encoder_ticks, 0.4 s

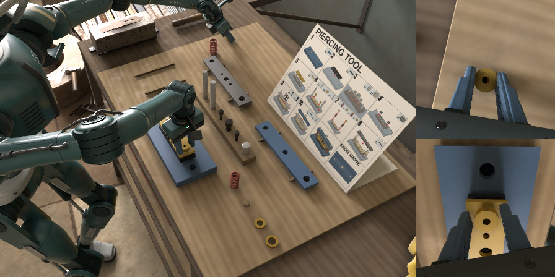R joints 106 1 -119 76 -66 68 112, 486 31 85, 1 0 -100, -72 -70 -1, 35. L joints 85 55 -112 40 -81 43 18, 599 631 31, 43 25 -87, 51 -86 0, 25. Torso joints 428. Base. Camera 605 -768 1065, -4 65 -76, 100 6 -1
3252,2061,696,2909,1292,2816,3318,35,3016,2676,779,2503,1127,2532,2253,25,428,0,0,2048

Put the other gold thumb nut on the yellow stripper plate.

3296,2091,719,2934,1313,2852,3311,35,3096,2718,756,2599,1062,2576,2326,0,428,0,0,2048
